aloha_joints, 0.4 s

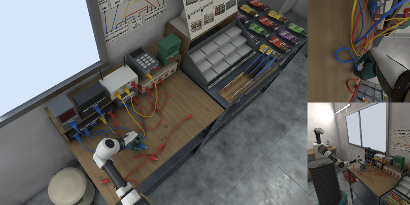R joints 34 5 63 -50 -97 29, 476 -414 845, -59 -40 -70, 59 -80 -5, 7, tips 15 31 125, 15 63 126, 6 44 74, -10 40 66, -21 39 59. Torso joints 332. Base. Camera 164 -166 1967, 36 -36 -86, -66 -75 5
[0.596, 0.080, 1.097, -0.876, -1.700, 0.498, 0.08, 0.015, 0.031, 0.125, 0.015, 0.063, 0.126, 0.006, 0.044, 0.074, -0.010, 0.040, 0.066, -0.021, 0.039, 0.059, 0.332, 0.000, 0.000, 0.000]

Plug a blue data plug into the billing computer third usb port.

[0.575, 0.072, 1.110, -0.913, -1.678, 0.534, 0.07, 0.015, 0.031, 0.125, 0.015, 0.063, 0.126, 0.006, 0.044, 0.074, -0.010, 0.040, 0.066, -0.021, 0.039, 0.059, 0.332, 0.000, 0.000, 0.000]
